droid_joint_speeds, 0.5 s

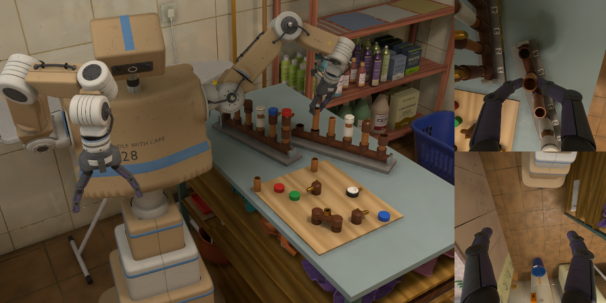R joints 149 3 -121 77 -84 59 61, 383 -143 1116, 0 0 -100, 0 100 0, 126, tips 0 -74 146, 0 74 147. L joints 26 134 -81 83 -69 42 -23, -81 676 955, -28 -14 -95, -36 93 -4, 16, tips 0 17 144, 0 -16 146. Torso joints 427. Base. Camera 1363 -180 1826, -80 28 -53, 35 94 -4

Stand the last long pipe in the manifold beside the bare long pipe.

[0.00, 0.00, 0.00, 0.00, 0.00, 0.00, 0.00, 0.00, 0.000, 0.000, 0.000, 0.000, 0.000, 0.000, 0.07, -0.01, -0.03, 0.05, 0.03, -0.07, 0.06, 0.99, 0.000, 0.000, 0.000, 0.000, 0.000, 0.000, 0.000, 0.000, 0.000, 0.000]
